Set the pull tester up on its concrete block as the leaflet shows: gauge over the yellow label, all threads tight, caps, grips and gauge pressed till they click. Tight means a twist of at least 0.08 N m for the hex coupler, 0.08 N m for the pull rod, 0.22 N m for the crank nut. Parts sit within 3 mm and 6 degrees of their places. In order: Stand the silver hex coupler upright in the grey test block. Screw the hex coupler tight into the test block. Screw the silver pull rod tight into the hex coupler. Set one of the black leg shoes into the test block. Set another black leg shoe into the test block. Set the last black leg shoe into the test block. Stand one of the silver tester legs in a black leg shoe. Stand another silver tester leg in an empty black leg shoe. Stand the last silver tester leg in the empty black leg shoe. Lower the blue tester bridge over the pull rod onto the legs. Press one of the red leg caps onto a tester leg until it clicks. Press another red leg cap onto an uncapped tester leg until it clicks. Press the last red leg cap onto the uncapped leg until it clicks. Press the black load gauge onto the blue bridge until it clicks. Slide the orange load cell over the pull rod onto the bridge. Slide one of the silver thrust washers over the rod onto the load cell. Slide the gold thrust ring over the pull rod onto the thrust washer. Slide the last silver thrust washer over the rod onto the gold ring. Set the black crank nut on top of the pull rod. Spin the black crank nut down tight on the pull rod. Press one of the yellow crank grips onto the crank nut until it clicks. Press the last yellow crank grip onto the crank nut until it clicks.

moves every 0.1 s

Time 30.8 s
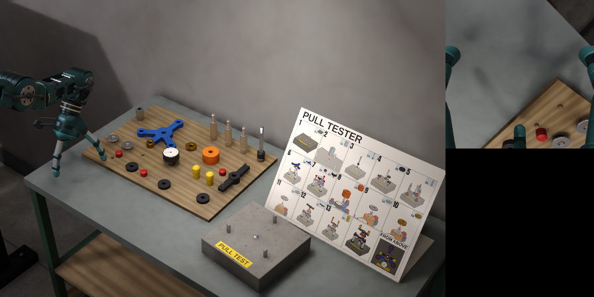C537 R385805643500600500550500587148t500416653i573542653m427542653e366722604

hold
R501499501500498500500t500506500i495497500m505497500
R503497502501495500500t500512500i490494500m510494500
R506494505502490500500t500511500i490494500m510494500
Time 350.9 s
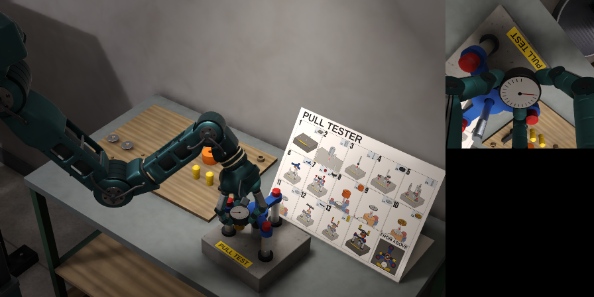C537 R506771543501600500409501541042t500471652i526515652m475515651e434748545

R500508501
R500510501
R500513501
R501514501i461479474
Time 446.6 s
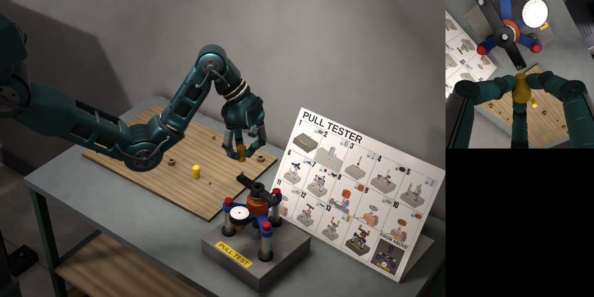C537 R508740564500600500404500528014t500486651i515508652m487508651e449732558

hold
hold
hold
R500497500e500497500
R500490500e500490500
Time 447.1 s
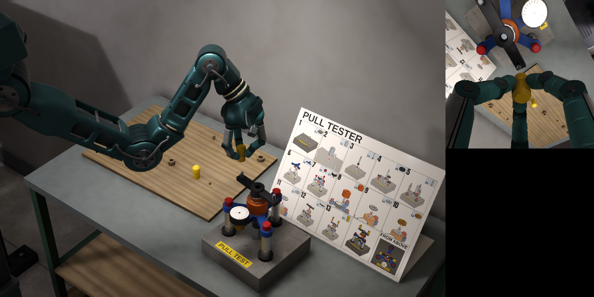C537 R508739565500600500404500528014t500486651i515508652m487508651e449732558

R500483500e500482500
R500480500e500479500
R500482500e500481500
R500488500t500529480i463478467m536481468e500488500
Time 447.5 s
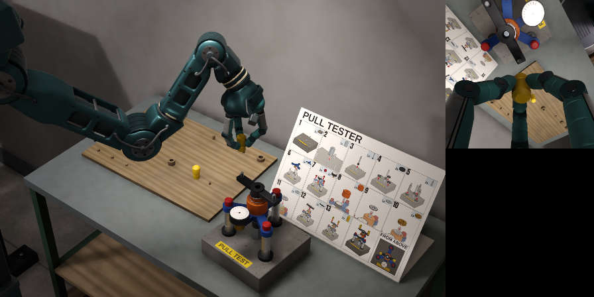C537 R508731565500600500404500528014t500486651i515508652m487508651e449724558

Rm536481468
R500500500m536481468
Rm536481468
Rm536481468
Rm536481468
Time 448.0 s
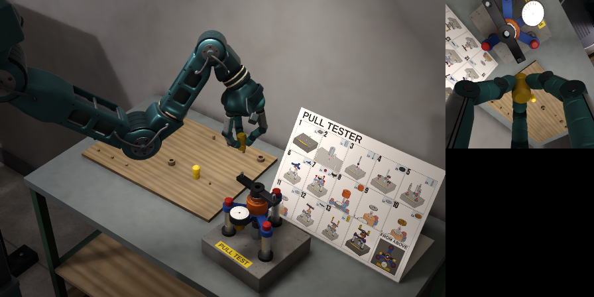C537 R508731565500600500404500528014t500486651i515508652m487508651e449723558

R500503500m536481468
R500511500500501500500i463478467m536481468
R500521501i463478467m536481468
R501529501499500501500i463478467m536481468
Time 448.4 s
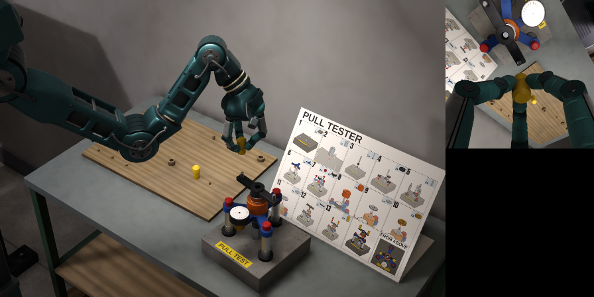C537 R508734564500600500404500529014t500486651i515508652m487508651e447725557

R501530501499500501500i463478467m536481468
R501526501i463478467m536481468
R501519500i463478467m536481468
R500514500i463478467m536481468
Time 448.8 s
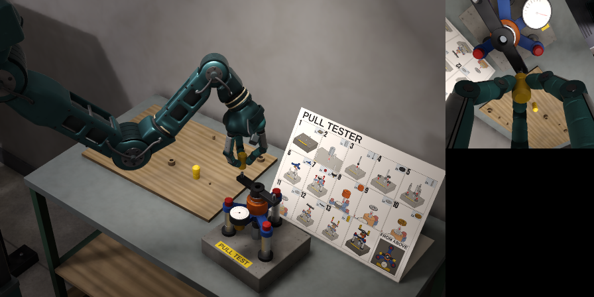C537 R508746565499600499404499529014t500486651i515508652m487508651e443730556

R500511500i463478467m536481468
R499511500t501529481i463478467m536481469
R500512500t501529481i463478467m536481469
R500511500i463478467m536481468
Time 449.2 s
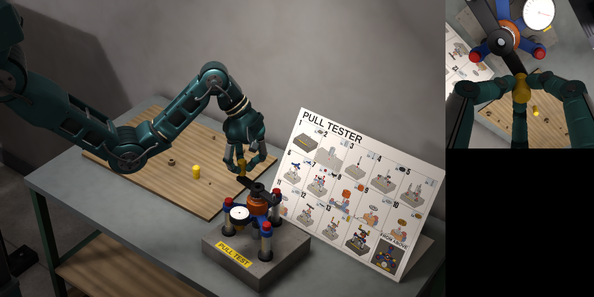C537 R508752565499600499404499529014t500486651i515508652m487508651e440732556

R500508500i463478467m536481468
R500504500i463478467m536481468
Rt501529481i463478467m536481469
Rt501529481i463478467m536481469
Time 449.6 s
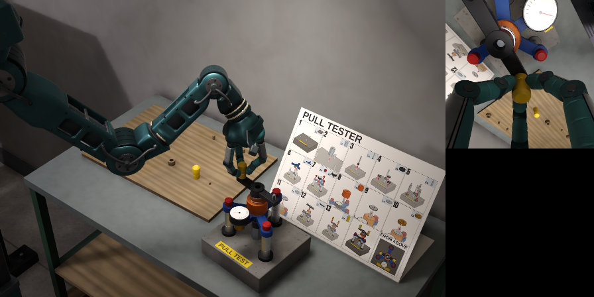C537 R508753565500600499404500529014t500486651i515508651m487508651e440733555

Rt501529481i463478467m536481469
R500503500i463478467m536481468
R500505500t501529481i463478467m536481469
R500507500t501529481m536481469
R500509500t501529481m536482469
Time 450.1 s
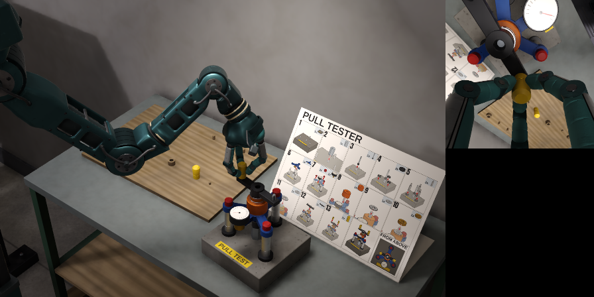C537 R508753565500600499404500529014t500486651i515508651m487508651e440733555

R500511500t501529481m536482469
R501514500t501529481m536482469
R501515500t501529481i463478468m536482469
R501516500t500530480i463479469
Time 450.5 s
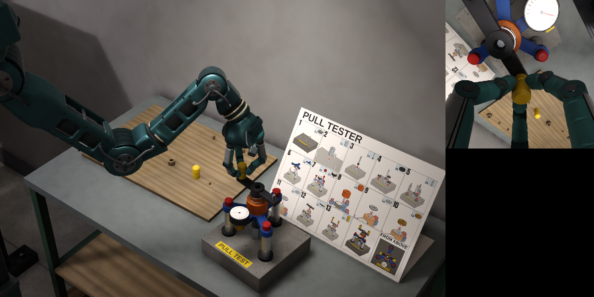C537 R508754565501600499404501529014t500487651i514508651m487508650e439733555

R501517500
hold
R501515500
R501510500
R501506500
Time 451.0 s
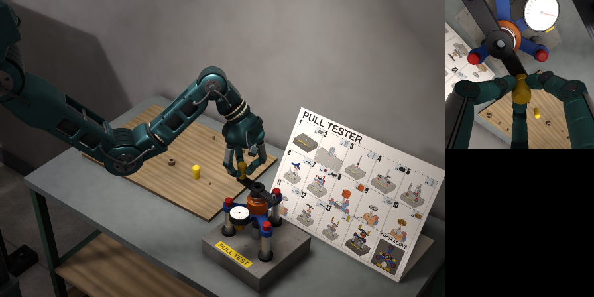C537 R508754565501600499404501529014t500487651i514508651m487508650e439733555

R501502500
R501500500
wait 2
Rt500523486i470483478m528484479
Rt500508496i489493495m511494495
Rt500499500i500500501m500500501
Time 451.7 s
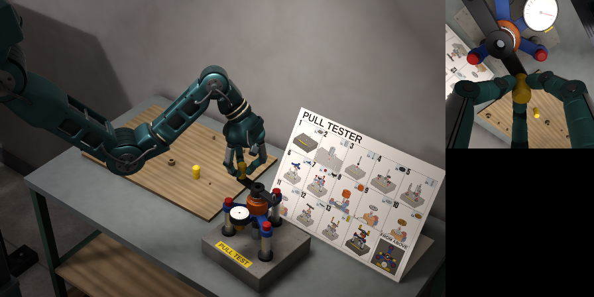C537 R509754565499600499404500529015t500486651i515509652m486508651e440733555

Rt500499500i501500500m499500500
Rt500499499i501501499m499501499
Rt500498499i501501499m499501499
Rt500494500i504502500m496502500
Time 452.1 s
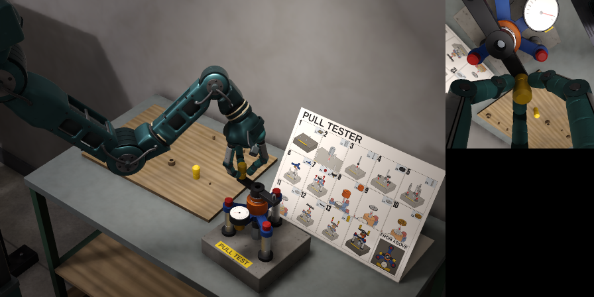C537 R509754565499600499404499529021t500483651i518510652m484509651e440733555

Rt500493501i505503500m494503501
Rt500494501
Ri501501501m498501501
R499498500
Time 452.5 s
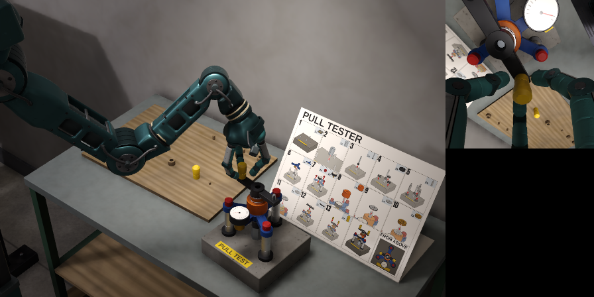C537 R509754565499600499404499529032t500476652i522513652m479512652e440733555

R500491500
R500483501
R500476504
R498476510500499500500t500497501i502501500m497501500
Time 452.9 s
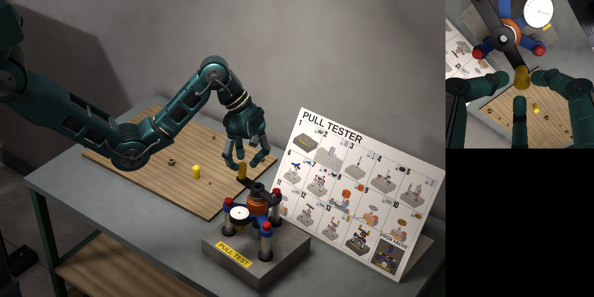C537 R509748565499600499404500529032t500476652i521512653m479512652e442730556

R494489524500497500500
R489505539500495500500
R485515548500493500500t500499500
R483518551500493500500
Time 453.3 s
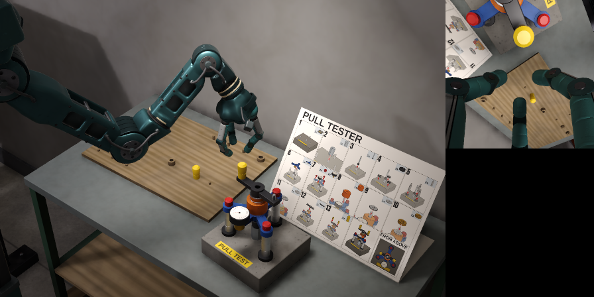C537 R504748582500600499402500521037t500473653i523513653m477513653e440730563

R481519550500493500500
R479519548500493500500
R476519548501493500500
R474519547501493500500
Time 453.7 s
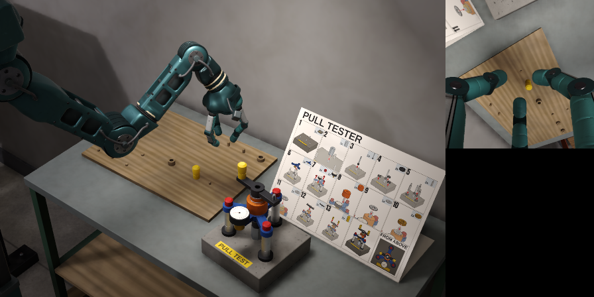C537 R496755600500600499401500512037t500473653i523513653m477513653e432733572

R472520545501493500500
R471520544501493500500
R470525541501493500500
R472531535500494500500
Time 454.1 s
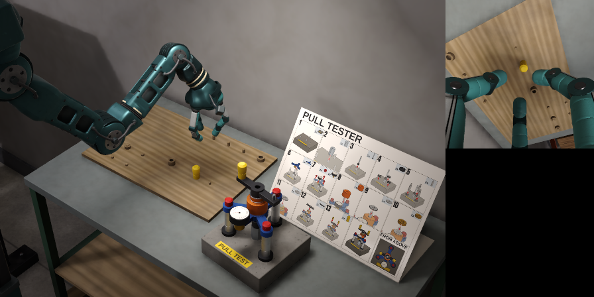C537 R482766621500600499400500501037t500473653i523513653m477513653e424735578

R477540526500496500500
R484548518501497500500
R491551510
R496547504
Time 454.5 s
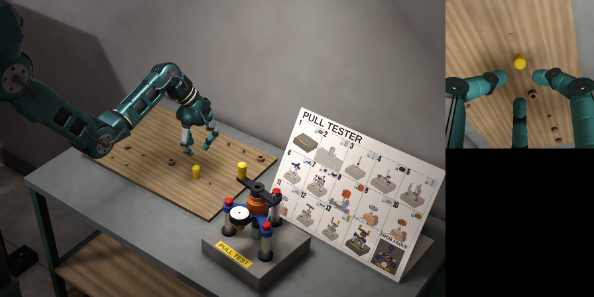C537 R476786627500600499400500497037t500473653i523513653m477513653e417739578

R500536500
R500525499
R500513499
R500504500
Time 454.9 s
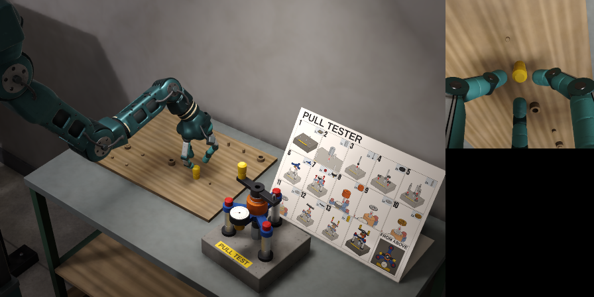C537 R476795627500600500400500497037t500473653i523513653m477513653e416740576

hold
hold
hold
R500506500500499500500
R500513500
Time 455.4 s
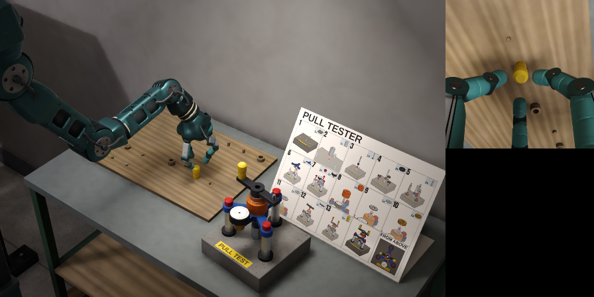C537 R476796627500600500400500497037t500473653i523513653m477513653e416740576

R500518499
R500518500
R500517500
R500515500
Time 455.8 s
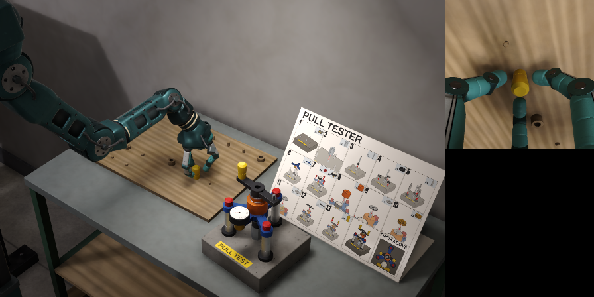C537 R476804627500600500400500497037t500473653i523513653m477513653e416740577

R500509500
hold
hold
Rt500503500i497498500m503499500
Rt500506500i495497500m504497500
